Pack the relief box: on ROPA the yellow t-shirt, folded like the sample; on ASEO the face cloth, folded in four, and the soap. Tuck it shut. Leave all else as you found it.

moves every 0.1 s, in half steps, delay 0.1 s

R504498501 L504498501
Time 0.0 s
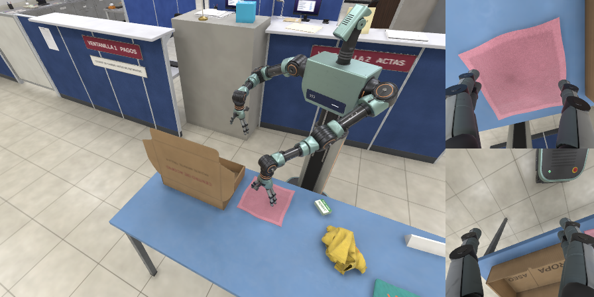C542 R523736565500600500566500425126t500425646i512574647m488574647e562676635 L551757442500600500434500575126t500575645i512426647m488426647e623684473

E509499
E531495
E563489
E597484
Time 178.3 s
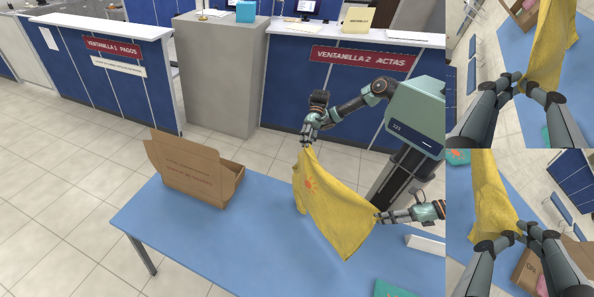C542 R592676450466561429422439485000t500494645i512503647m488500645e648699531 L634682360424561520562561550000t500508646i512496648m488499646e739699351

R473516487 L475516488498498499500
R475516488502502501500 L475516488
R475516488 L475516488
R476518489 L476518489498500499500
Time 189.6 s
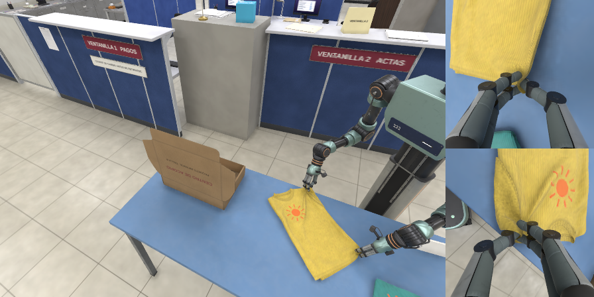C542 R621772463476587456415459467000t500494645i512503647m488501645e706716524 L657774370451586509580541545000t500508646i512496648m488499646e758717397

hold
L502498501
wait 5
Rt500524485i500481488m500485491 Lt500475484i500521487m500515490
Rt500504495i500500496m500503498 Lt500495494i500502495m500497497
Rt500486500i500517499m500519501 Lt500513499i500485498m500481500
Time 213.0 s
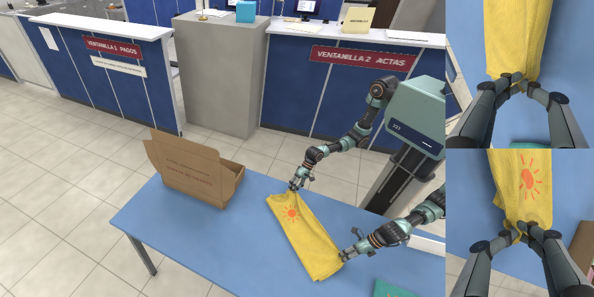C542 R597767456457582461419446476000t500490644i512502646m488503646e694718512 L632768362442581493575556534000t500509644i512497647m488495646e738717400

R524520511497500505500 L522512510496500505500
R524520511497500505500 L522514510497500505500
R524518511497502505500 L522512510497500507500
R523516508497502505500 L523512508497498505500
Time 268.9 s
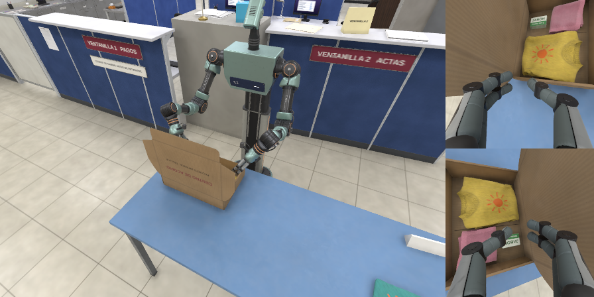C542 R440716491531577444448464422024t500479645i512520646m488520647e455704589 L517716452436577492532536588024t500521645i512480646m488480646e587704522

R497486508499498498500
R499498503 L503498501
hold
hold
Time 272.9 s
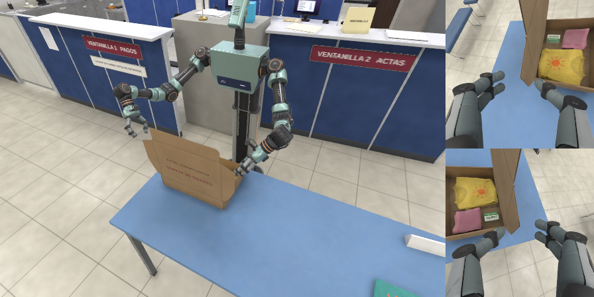C542 R387688493536575444439473426050t500466645i512533646m488533647e412677583 L517688427433574496524527593049t500534645i512467646m488467646e575677500

hold
hold
R500500500 L500500500
R498500501 L500500500
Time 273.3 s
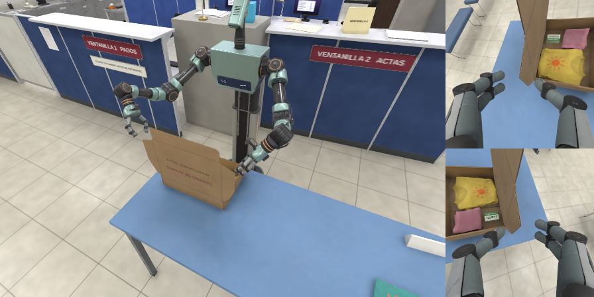C542 R387688493535575443439473426050t500466645i512533646m488533647e412677583 L517688427433574495524528593049t500534645i512467646m488467646e575677500

hold
hold
hold
R507506496t500508500i500492500m500491500 L495506503t500492500i500508500m500508500
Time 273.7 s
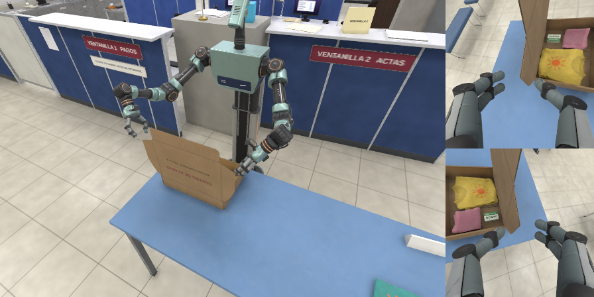C542 R387688493535575443439473426050t500466645i512533646m488533647e412677583 L517688427433574495524528593049t500534645i512467646m488467646e575677500

R512516492t500512500i500489500m500488500 L487516505t500488500i500512500m500512500
R514522488499500498500t500511500i500489500m500488500 L483522506t500488500i500512500m500512500
R512520489t500511500i500489500m500489500 L482520509t500489500i500511500m500511500
R515520490t500507498i500495499m500494498 L484518508t500492498i500506499m500506499
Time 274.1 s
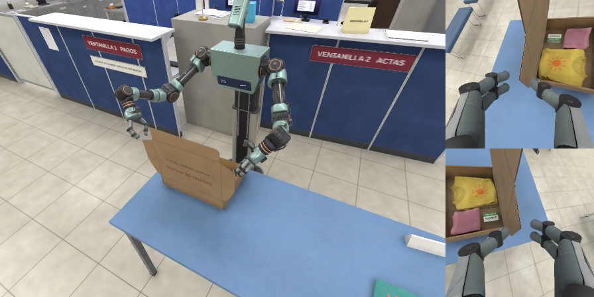C542 R389691491536574443439473426031t500476645i512524646m488523647e413678582 L515691427433574495524527593030t500524645i512477647m488477647e574679501

R516520492t500502500i500498500m500497500 L484518508t500498500i500502500m500502500
R515520490t500504499i500497499m500496499 L483520506t500494498i500505499m500505499
R515518490t500515494i500488496m500488496 L483520506t500484494i500513496m500513496
R515520490t500501500i500499500m500499500 L485520506t500498499i500502499m500502499
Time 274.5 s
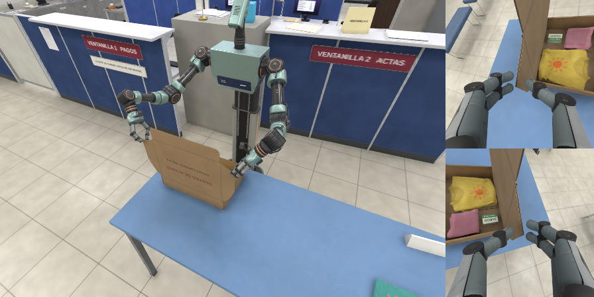C542 R391696489536574443439473426019t500482645i512519646m488517646e416681581 L511696428433574495524528593017t500517645i512483646m488483646e572681503

R513518491t500509497i500492498m500492498 L486518507t500491497i500508498m500508498
R509512495t500492504i500504503m500505503 L490510507t500510505i500494503m500494503
Rm500504502 Li500495502m500495502
Ri500504502 Li500494502m500494502
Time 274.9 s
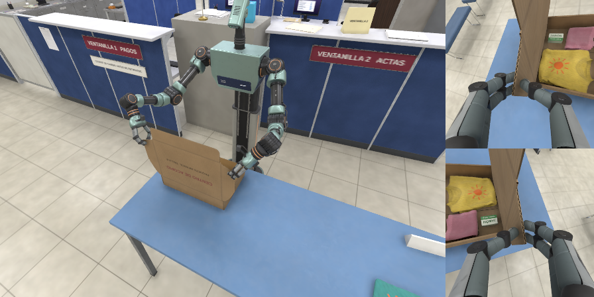C542 R394700486536574443439473426004t500490643i512512645m488511645e418682580 L508700429433574495524528593002t500509642i512489645m488489645e570683504

Lt500503501
Li500499500m500499500
hold
R502496504
L502496504
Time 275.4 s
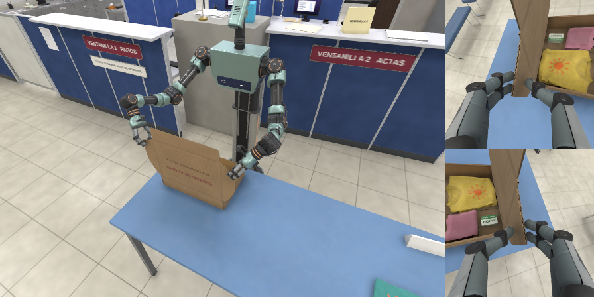C542 R394700486536574443439473426016t500483646i512516647m488516647e418682580 L508700429433574495524528593016t500517646i512484646m488484646e570683504

R502496504
hold
hold
Rt500504500i500496500m500496500 Lt500495499i500504500m500504500
Rt500505500i500495500m500495500 Lt500494499
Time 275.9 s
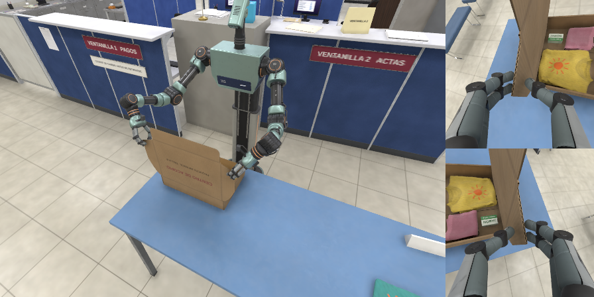C542 R394699486536574443438473426016t500483646i512516647m488516647e418682581 L508699429433574495524528593016t500517646i512484646m488484646e570683504

Rt500505500i500495500m500495500 Lt500494500i500505500m500505500
Rt500505500i500495500m500495500 Lt500495500i500505500m500505500
Rt500505500i500495500m500495500 Lt500496500i500505500m500505500
Rt500505500i500495500m500494500 Lt500495500i500505500m500505500
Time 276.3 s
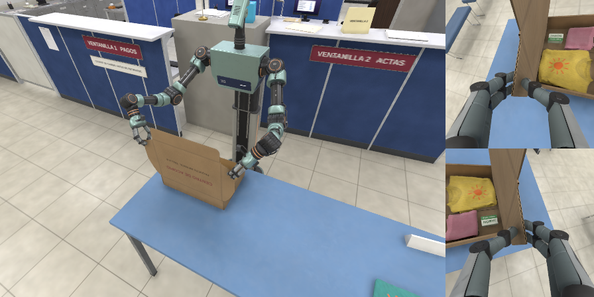C542 R394699486536574443439473426004t500489646i512510647m488510647e418682581 L508699429433574495524528593004t500510646i512489647m488489647e570683504

Rt500501500i500497500m500497500 Lt500498500i500501500m500502500
Rt500505497i500496498m500496498 Lt500496498i500503498m500503498
Rt500510495i500493496m500493496 Lt500491495i500507496m500507496
Rt500513493i500491495m500490495 Lt500488493i500510495m500510495
Li500509496m500509496
Ri500491496
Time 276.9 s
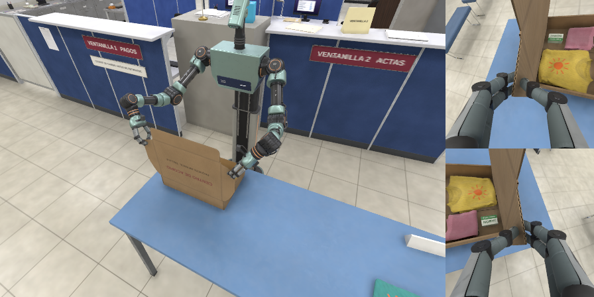C542 R394699486536574443439473426000t500491645i512507646m488507647e418682580 L508700429433574495524527593000t500507645i512492646m488492646e570683504

Lt500489495
R500496504500502500500t500512495 L504496503502498499500
R502498508501508497500 L504498507504492498500
R505498513504516494500 L506498512508484498500
R507498514507520492500 L507498514511480499500
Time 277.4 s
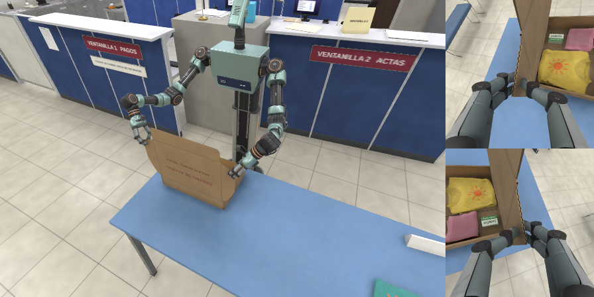C542 R394699487535574442435474428000t500492645i512507646m488507647e418683581 L508700430434575494520525595000t500507645i512492646m488491646e570683504

R507498514507520492500 L507498514511480499500
R508498512505520493500 L505498513511480499500
R508498512504520491500i500493497m500488495 L503498514512480501500
R510498511506518490500 L503498514510482502500i500506498m500511496
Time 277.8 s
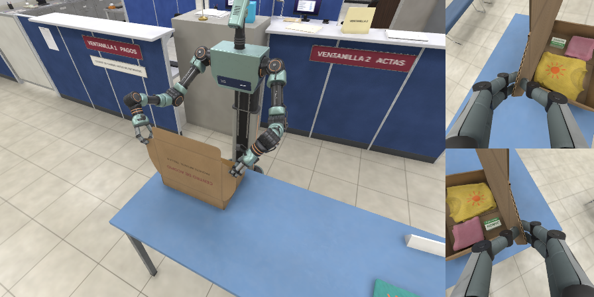C542 R396700489530575441424482437000t500492645i512506646m488509647e419687584 L509700432436576491506517598000t500507645i512493645m488490646e572686506

R510498511506518490500 L501498515510482502500
R512498510504518491500 L499498516510482502500m500513495
R514498509504518491500m500486494 L497498517510482502500
R515498508504518491500 L497498517510482502500
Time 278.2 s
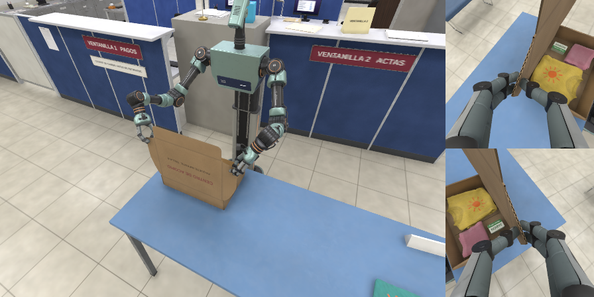C542 R397700491527576440416489448000t500492645i512505646m488510647e420689586 L510700434437576487493510599000t500507645i512494646m488489647e573689509

R517498507504520491500t500511495i500495498m500484493 L496498518510482502500
R519498506503520489500 L494498519511480503500
R520498503503518489500 L491496518511480503500t500490495i500505498m500515493
R500498500499494503500 L502498499497506499500
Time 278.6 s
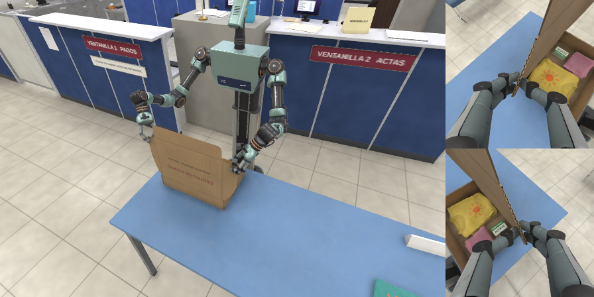C542 R399700493523576440408496460000t500493645i512506646m488511648e421692589 L510700437438577483478504598000t500507644i512494646m488488647e574692511

L502498495
R497498499
hold
hold
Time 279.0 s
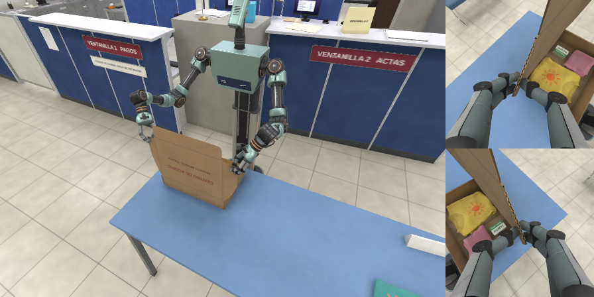C542 R398700492524577440410494456000t500492645i512505646m488511647e421691588 L510700436438577485483506598000t500507645i512494645m488489647e574691510

hold
R504498503499504498500 L498498505501498502500
R508498503500508496500 L497498508504494503500
R511498503501510493500 L495498512506490504500
R514498502503512492500 L491498514506486504500
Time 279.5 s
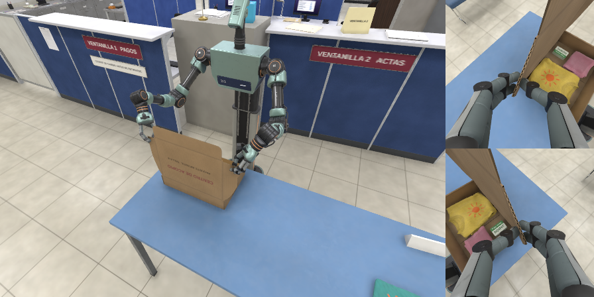C542 R399700493523576440409495459000t500492645i512505646m488511647e421692589 L510700436438577484480504598000t500507645i512494645m488489646e574692511

R516498501503514492500 L488498515508486503500
R518498500502514490500t500510495m500483492 L488498515509486504500
R521498501502516490500 L486498516509484504500
R521498501503516489500 L489498517509484504500
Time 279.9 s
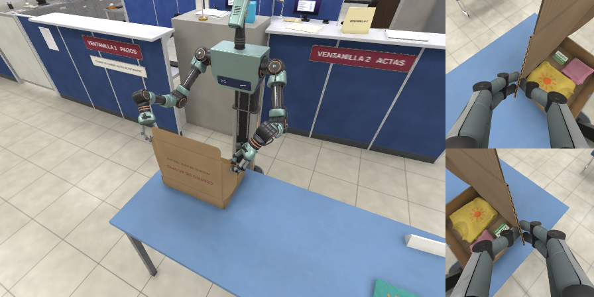C542 R400700493521577439405501468000t500493645i512506646m488510647e423693589 L509700438439577481470499595000t500506644i512493646m488489646e574693512

R519500502503518489500 L489498517509482504500
R518500500502518490500 L490500516509482504500
R519500502502520490500i500493497m500486494 L489500517509480504500
R518500500503520489500 L489500514511480503500
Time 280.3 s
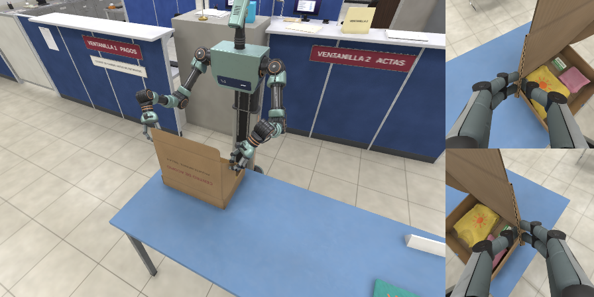C542 R403700493517577438402507481000t500493645i512507646m488509646e425695590 L508700441440577478458493590000t500507644i512492646m488491645e573696515

R518500500503520489500 L489500514511482503500i500507497m500512496
R517500498502520490500 L488500513509482504500
R519500497502520490500 L488500513509480504500
R519500497501518488500 L488500513509480504500
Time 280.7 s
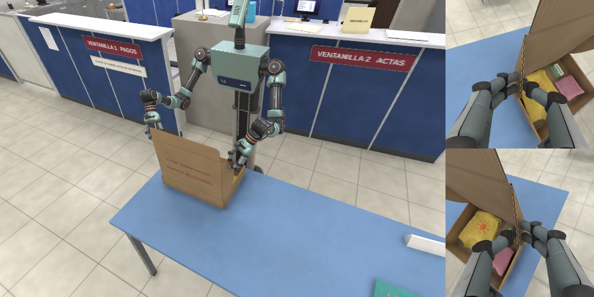C542 R406700493513577438401514496000t500492645i512506646m488508646e428698590 L506699443441577474446486583000t500507645i512492646m488491645e572698517

R519500497501520488500 L488500513509480504500
R516500496502520490500 L488500513509480504500
R516500496502520490500i500494498m500488496 L488500513510480506500
R516500496501520488500 L488500511510480506500
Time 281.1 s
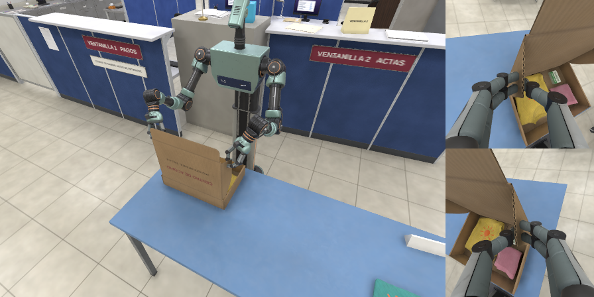C542 R408699493509577437403521511000t500492645i512506646m488508646e431699589 L504699445443577470434480572000t500507645i512492646m488491645e569700519

R516500496501520488500 L488500511510480506500
R515500494501520488500 L488500511509480504500
R515500494502520490500 L487500509509480504500
R514500493502522490500t500512494m500488495 L487500509511478503500
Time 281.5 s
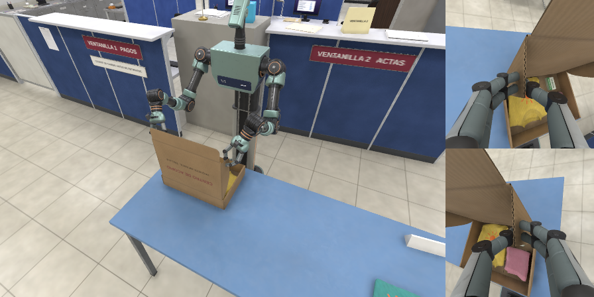C542 R411699492506577437407528525000t500491645i512506646m488508646e435701588 L502699446445577467425473561000t500508645i512492645m488492645e565701522

R516500492503522489500 L487500509511478503500
R514500493504522491500 L486500507510478502500
R514500493503524492500 L486500507510478502500
R513500491502524490500 L486500507509476504500
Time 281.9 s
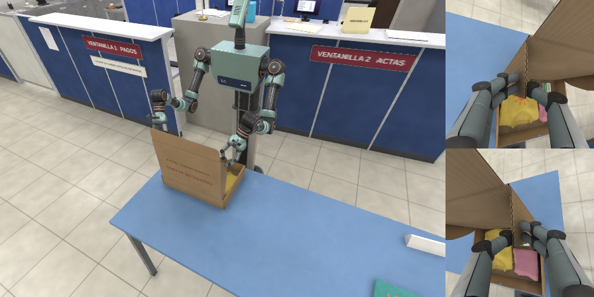C542 R413699491500579438415532541000t500491645i512506645m488508646e440701584 L500699447450579464417468545000t500508645i512493645m488491646e560702524

R513500491502524490500 L486500507509476504500t500488494i500505499m500510496
R513500491502524490500 L483500506509476504500
R512500489502524490500i500496499 L485500506509478504500
R510500493503516492500 L489500505508484503500
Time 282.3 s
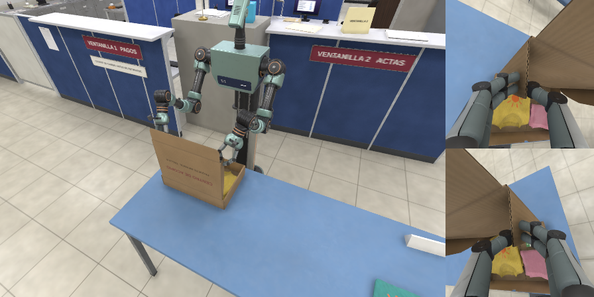C542 R415699489494579440425536556000t500491646i512506645m488508646e446702581 L498699448455579460411463528000t500508645i512493645m488491646e553702527

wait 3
Rt500508496i500498500m500493497 Lt500492496i500503499m500507497
Rt500501500i500499500m500499500 Lt500499500i500501500m500501500
Rt500499500i500501500m500501500 Lt500501500i500499500m500499500
Rt500498500i500503500m500502500 Lt500503500i500497500m500498500
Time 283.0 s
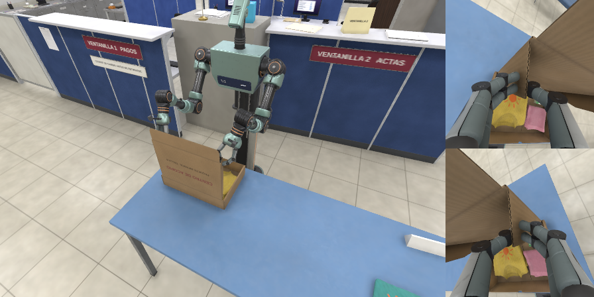C542 R415699489492580441429537560001t500490646i512506645m488509647e449701579 L497699448456580459410462522001t500509646i512492645m488490646e551701528

Rt500497500i500504500m500503500 Lt500504499i500496500m500497499
Rt500494500i500507501m500506500 Lt500507500i500493501m500494500
Rt500486500i500517501m500516500 Lt500515500i500483501m500484500
Rt500480499i500528500m500526499 Lt500521500i500472500m500474499
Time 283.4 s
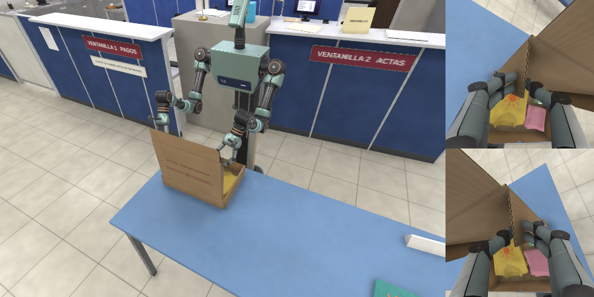C542 R416700488493580441429538560011t500485646i512512646m488514647e449701579 L497699448456580459410462522012t500515645i512486646m488484646e551701528

Rt500481499i500523500m500528498 Lt500520500i500476500m500472499
Ri500513500m500523497 Li500488500m500478498
Lt500506500i500498500m500486498
Lm500494499
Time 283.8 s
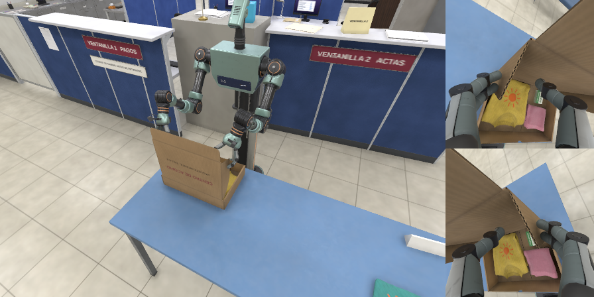C542 R416700488493580441429538560058t500465645i512536646m488545645e449701579 L497700448456580460410462523060t500536646i512463646m488454645e551701528

Rt500499500m500499500 Lm500500501
Rm500496501 Lm500505501
R501498502m500493501 Li500501500m500508501
Rm500491502 Lm500510501
